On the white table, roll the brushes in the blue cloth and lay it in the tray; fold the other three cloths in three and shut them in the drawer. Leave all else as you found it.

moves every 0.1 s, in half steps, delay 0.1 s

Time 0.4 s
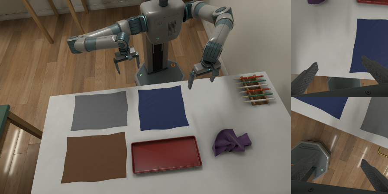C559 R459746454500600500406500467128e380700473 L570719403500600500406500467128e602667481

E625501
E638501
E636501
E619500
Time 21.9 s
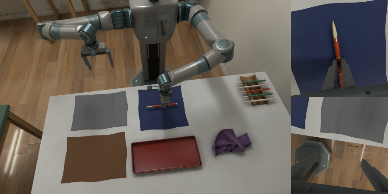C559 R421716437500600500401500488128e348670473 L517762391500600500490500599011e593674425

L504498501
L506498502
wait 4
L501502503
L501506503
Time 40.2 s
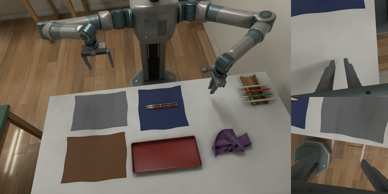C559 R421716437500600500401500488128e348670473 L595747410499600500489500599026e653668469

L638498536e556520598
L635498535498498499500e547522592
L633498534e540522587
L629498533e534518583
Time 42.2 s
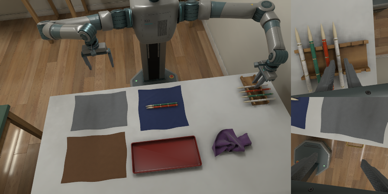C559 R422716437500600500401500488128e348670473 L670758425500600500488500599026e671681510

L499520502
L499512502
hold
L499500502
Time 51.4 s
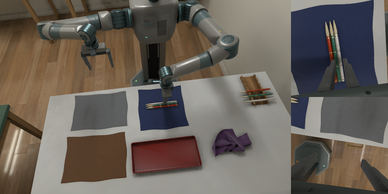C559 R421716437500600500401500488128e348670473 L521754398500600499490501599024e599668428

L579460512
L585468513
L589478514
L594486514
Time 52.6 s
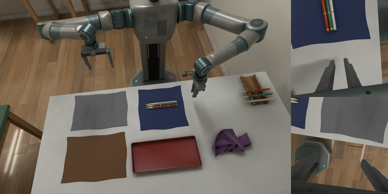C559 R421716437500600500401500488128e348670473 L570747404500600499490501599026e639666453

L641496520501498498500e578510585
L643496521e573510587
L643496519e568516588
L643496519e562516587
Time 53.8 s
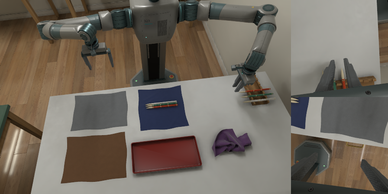C559 R421716437500600500401500488128e348670473 L636746412499600500488500599026e665674492

L608498515e513504538
L602500515
L596504513
L594512514
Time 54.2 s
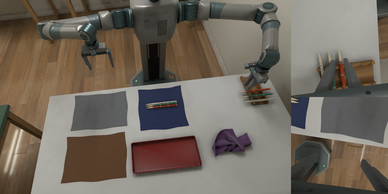C559 R421715437500600500401500488128e348670473 L653746414499600500488500599026e668675498

L591524515
L585534515
L570538513
L552538510
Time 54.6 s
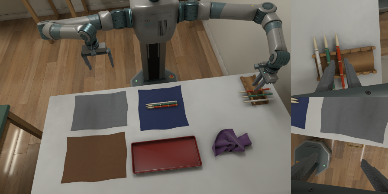C559 R422715437500600500401500488128e348670473 L666751416499600500488500599026e669678501

L531536508
L516534504
L506532502
L501530503
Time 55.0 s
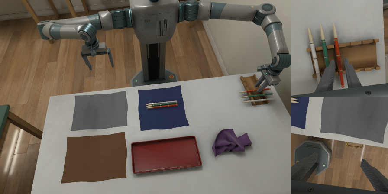C559 R421716437500600500401500488128e348670473 L670757417500600500488500599026e669680501

L501524503
L501520503
hold
hold
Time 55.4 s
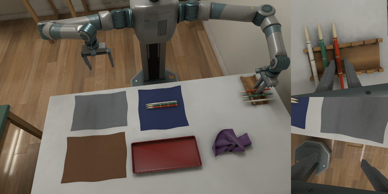C559 R422716437500600500401500488128e348670473 L671761417500600500488500599026e669681501

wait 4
L497498501
L496498500
hold
hold
hold
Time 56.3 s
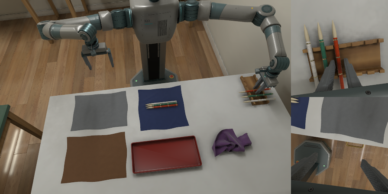C559 R421716437500600500401500488128e348670473 L670761416500600500488500599026e669681501

hold
L499498502500500500482
hold
hold
hold
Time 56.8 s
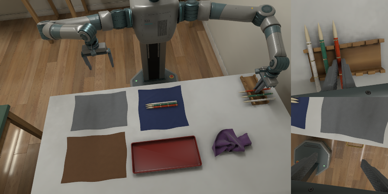C559 R421716437500600500401500488128e348670473 L670761416500600500488500599012e669681501

hold
L499496502500500500496
L499496502500500500504
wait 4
L497490501
L497482501
L497474501e498484499
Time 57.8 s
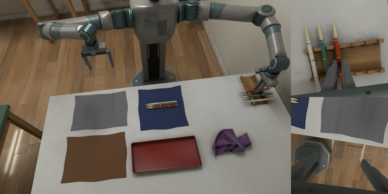C559 R422715437500600500401500488128e348670473 L670760416500600500488500599011e669681501

L499468504e499486497
L499464504e499486497
L497462503
L483462500
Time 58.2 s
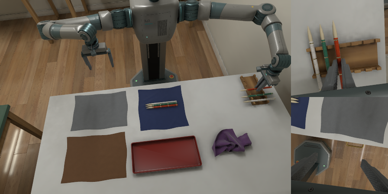C559 R421715437500600500401500488128e348670473 L670755417500600500488500599011e669679502

L465462497
L436460494
L411460490
L392464489
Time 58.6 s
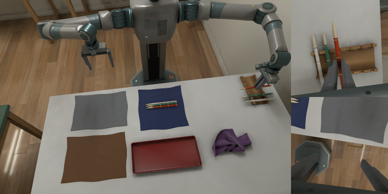C559 R422715437500600500401500488128e348670473 L662750415500600500488500599011e668677501

L384472488e487480462
L384482488e485480457
L385490491e484484455
L384494488e483486452
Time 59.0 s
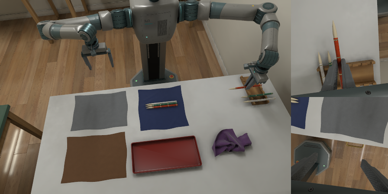C559 R421716437500600500401500488128e348670473 L644746413500600500488500599011e667674495

L380498488e479486446
L376500487e474484440
L374500486e470484434
L372500485e463484425
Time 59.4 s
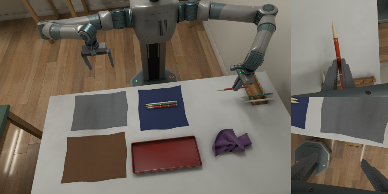C559 R421716437500600500401500488128e348670473 L625746411500600500488500599011e663672487

L369500484e462484424
L366500485e454486417
L364500484e448484414
L364500484499502502500e441484411
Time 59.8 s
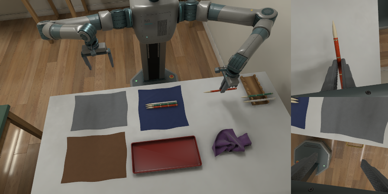C559 R421716437500600500401500488128e348670473 L604746408500600500488500599011e656669474

L362500483
L364502484
L364502484
L368504486e417490411
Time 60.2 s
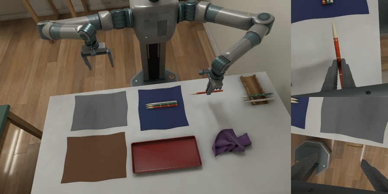C559 R421716437500600500401500488128e348670473 L582747405500600500489500599011e646667460

L369502484e412490413
L372502485e412490419
L377502485500502500500e411492426
L380504486
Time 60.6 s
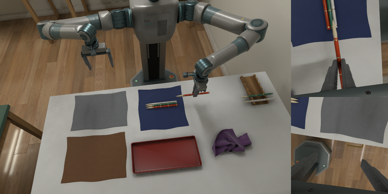C559 R421716437500600500401500488128e348670473 L561748402500600500489500599011e632665447

L387504487
L390506488
L397504489499500502500
L405506490e421502455
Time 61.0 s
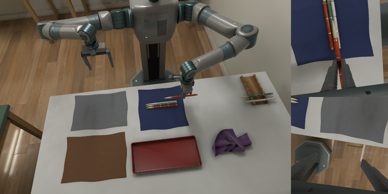C559 R421716437500600500401500488128e348670473 L543749399501600501490499599011e618665437

L411506490
L417512492
L419518491
L423530493
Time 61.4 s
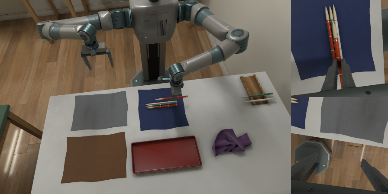C559 R421716437500600500401500488128e348670473 L529751398500600501490499599011e606666431

L428536492
L442540494
L457540495
L475536498e470520488
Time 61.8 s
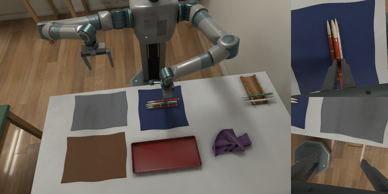C559 R421716437500600500401500488128e348670473 L520756396500600501490499599011e598669427

L487532501
L495524502
L499518502
L501512503
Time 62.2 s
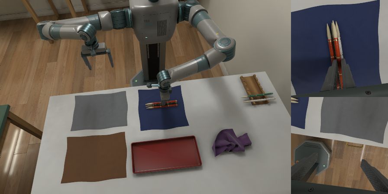C559 R421716437500600500401500488128e348670473 L517761396500600500490500599011e594672426

hold
hold
hold
hold
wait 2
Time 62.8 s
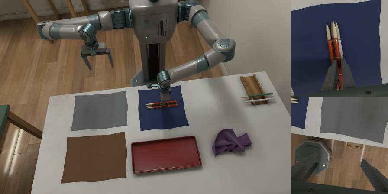C559 R421716437500600500401500488128e348670473 L517763396500600500490500599011e594673425

L504498501
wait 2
L503498503500500500510
L503498503500500500507
hold
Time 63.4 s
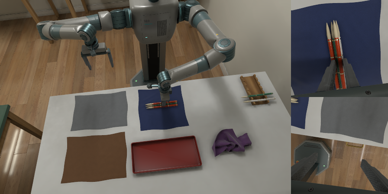C559 R421716437500600500401500488128e348670473 L517763396500600500490500599021e594673426

hold
hold
hold
L502490501
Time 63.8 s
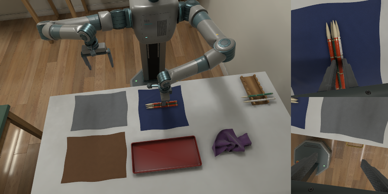C559 R421716437500600500401500488128e348670473 L517763396500600500490500599018e594673426

L504480501
L506470502
L507464503500500500503
L517460505
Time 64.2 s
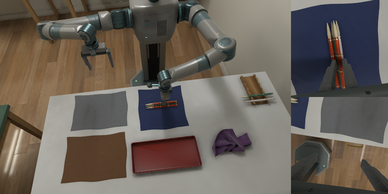C559 R421716437500600500401500488128e348670473 L518759396500600500490500599022e595671426

L527456507500500500503
L548456509
L565456509e557472525
L580462511e567474531
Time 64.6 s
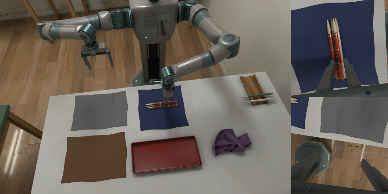C559 R421716437500600500401500488128e348670473 L524752397500600500490500599025e601667429

L585468513
L590478512500500500500
L594484512500500500503
L601490512
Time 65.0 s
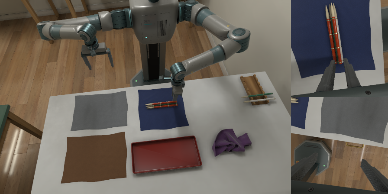C559 R421716437500600500401500488128e348671473 L538748398500600500490500599028e613665435

L606492510e582500548
L614494511e582502553
L619494509e583502557
L626494510e583506561
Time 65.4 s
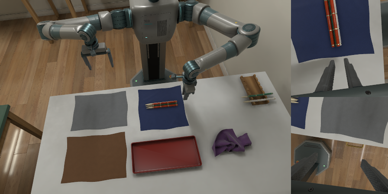C559 R421716437500600500401500488128e348670473 L555747400500600500490500599028e627665443

L630496509e585508568
L636496510e583512572
L641496509500498500500e580516575
L643496508e576516578
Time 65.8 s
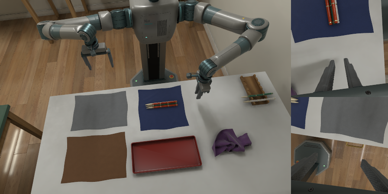C559 R421716437500600500401500488128e348670473 L576747401499600500490500599028e641666455

L643496508e568512577
L643496508
L643496508
L643496508
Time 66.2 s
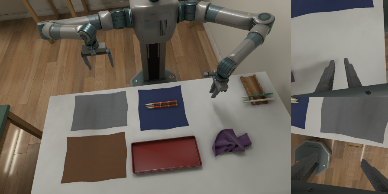C559 R421716437500600500401500488128e348670473 L599746402499600500489500599028e652669468

L643498508
L641498507e536510560
L637498508
L633496508501498498500
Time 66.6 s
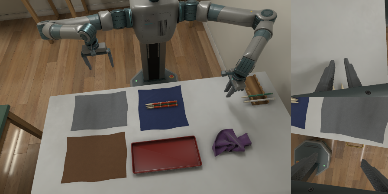C559 R421716437500600500401500488128e348671473 L621746402499600500489500599028e659671479

L627496510
L623498511
L617498510
L610498512e513504531
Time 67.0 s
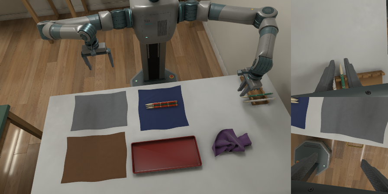C559 R421716437500600500401500488128e348671473 L641746404499600500488499599028e663673486

L601500512
L596504513
L594512514
L591524515
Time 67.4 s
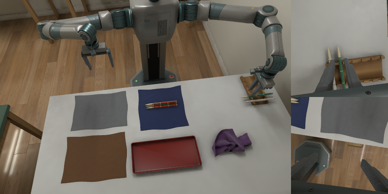C559 R421716437500600500401500488128e348670473 L657747405499600501488499599028e665674490

L585532515
L570538513
L552538510
L532536506
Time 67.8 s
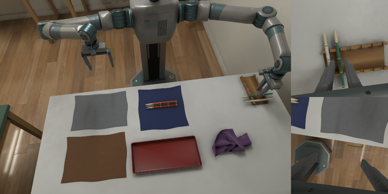C559 R422715437500600500401500488128e348670473 L670753407499600501488499599028e666678492

L516534504
L507532503
L504528501e498506495
L501524503498500499500e499502497
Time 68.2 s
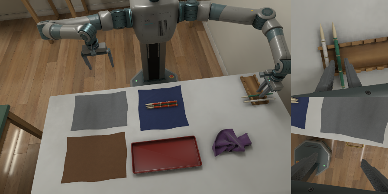C559 R421716437500600500401500488128e348670473 L672758407500600501488499599028e666680492

L499520502
hold
hold
hold
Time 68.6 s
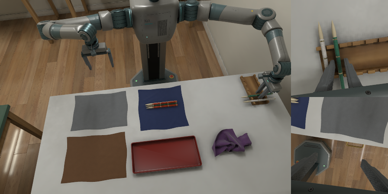C559 R421715437500600500401500488128e348670473 L672761407500600500488500599028e666680492

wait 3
L497498501
hold
L496498500
hold
hold
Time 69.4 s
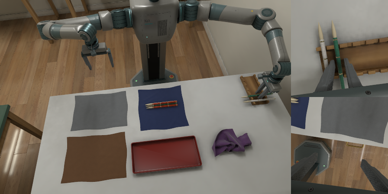C559 R421716437500600500401500488128e348670473 L672761407500600500488500599028e666680491

hold
L499496502500500500481
hold
hold
hold
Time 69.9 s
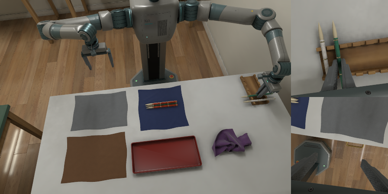C559 R421716437500600500401500488128e348670473 L671761407500600500488500599012e666680491

L499498502
L499498502500500500496
L499498502500500500504
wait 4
L499490502
L499482502
L499472502
L499468502
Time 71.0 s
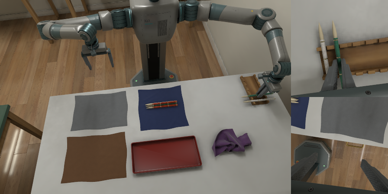C559 R422716437500600500401500488128e348670473 L672760407500600500488500599011e666679492

L499464502
L497462503
L482462501
L464460498
